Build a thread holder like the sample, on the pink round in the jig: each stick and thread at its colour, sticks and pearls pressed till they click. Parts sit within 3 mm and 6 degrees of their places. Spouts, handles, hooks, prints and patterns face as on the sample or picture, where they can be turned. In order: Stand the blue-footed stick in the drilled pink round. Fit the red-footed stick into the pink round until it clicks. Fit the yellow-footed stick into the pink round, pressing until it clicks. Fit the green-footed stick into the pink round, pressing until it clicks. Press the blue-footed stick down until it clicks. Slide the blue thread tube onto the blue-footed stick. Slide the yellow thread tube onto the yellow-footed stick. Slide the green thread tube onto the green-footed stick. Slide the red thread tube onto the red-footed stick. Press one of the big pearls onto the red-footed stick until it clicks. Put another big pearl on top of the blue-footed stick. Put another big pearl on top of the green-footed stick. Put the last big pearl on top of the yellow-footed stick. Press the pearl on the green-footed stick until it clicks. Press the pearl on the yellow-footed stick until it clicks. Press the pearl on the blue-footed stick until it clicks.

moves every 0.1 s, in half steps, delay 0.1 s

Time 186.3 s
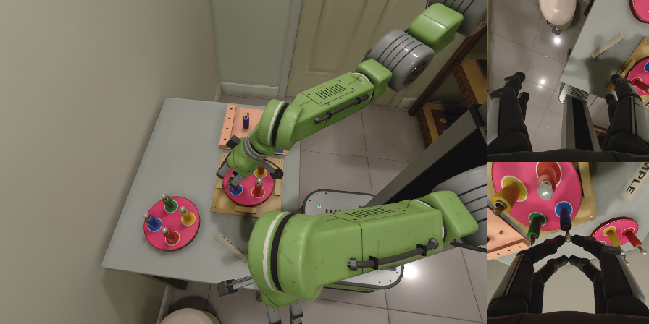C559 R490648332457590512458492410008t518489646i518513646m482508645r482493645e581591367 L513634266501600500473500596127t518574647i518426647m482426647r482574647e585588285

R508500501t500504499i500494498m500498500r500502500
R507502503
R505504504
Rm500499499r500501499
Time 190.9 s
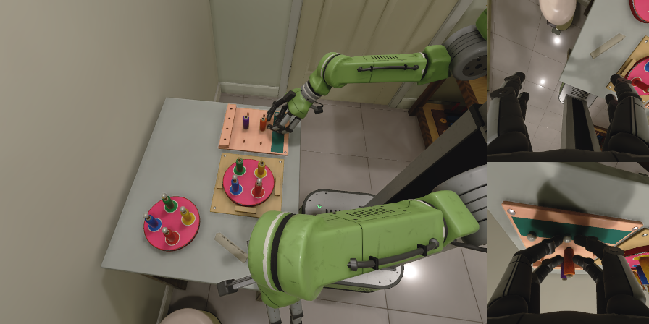C559 R524668388444582495508500400014t518486647i518516646m482515646r482484646e635601387 L513634266501600500473500596127t518574647i518426647m482426647r482574647e585588285

Rt500501500i500498500m500499500r500502500
Rt500504498i500494498m500495498r500505498
Rt500508496i500487495m500489495r500511495
R501496502t500511495i500483493m500485493r500514494
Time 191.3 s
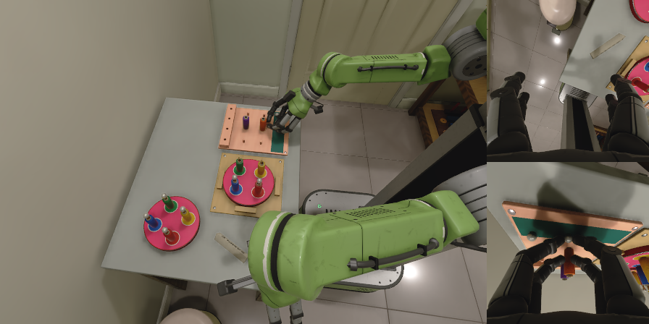C559 R524668388444583495508500400009t518489646i518514646m482510646r482489645e635601387 L513634266501600500473500596127t518574647i518426647m482426647r482574647e585588285

R500472500t500507498i500489496m500494498r500506498
R498442497t500503499i500495498m500501501r500499501
R495414489m500501500
R485398479t500505498i500494498m500499500
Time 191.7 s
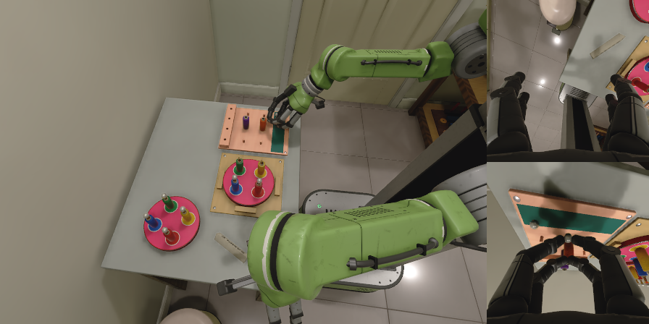C559 R524658387444582495508500400009t518488646i518513646m482507644r482492644e636599387 L513634266501600500473500596127t518574647i518426647m482426647r482574647e585588285

R471404459t500506497i500492497m500497498r500502498
R457420440t500507497i500490496m500495498r500504498
R444444425t500506498i500492497m500497499r500503499
R436470413t500504498i500495498m500501500r500500501
